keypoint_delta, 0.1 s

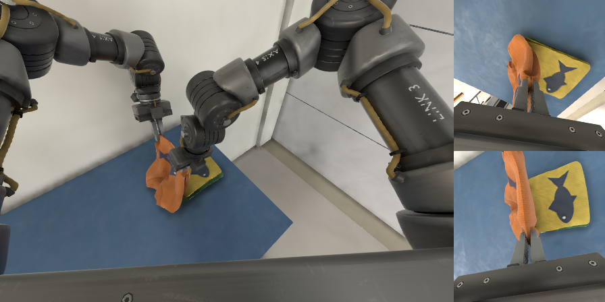R -133 448 277, -40 91 12, 74 24 63, 7. L -242 448 406, 4 91 -41, 74 25 63, 7. Base. Head -3 53. Camera 1446, 0 80 61, 100 0 0

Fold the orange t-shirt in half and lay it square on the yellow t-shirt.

R501502502505502501498499496 L501502500497499499503502505 B500500500
